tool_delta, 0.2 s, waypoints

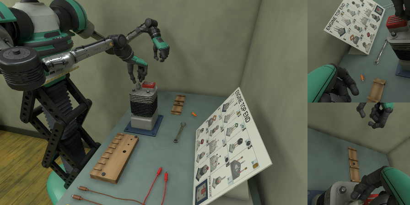R -85 326 797, -1 100 -1, 72 1 70, 16, tips 15 31 124, 24 62 126, 7 63 126, -10 40 66, -21 39 60. L 30 304 1018, 0 100 2, -56 -2 83, 10, tips 18 -29 106, 18 -64 108, 7 -44 74, -10 -40 66, -21 -39 59. Base. Camera 582, -1 49 87, 100 1 0

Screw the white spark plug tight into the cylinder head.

R498502498499500449501t500500500i500500500m500500500r500500500l500500500 L499500500500500500501t500501500i500500500m500500500r500500500l500500500 B500500500
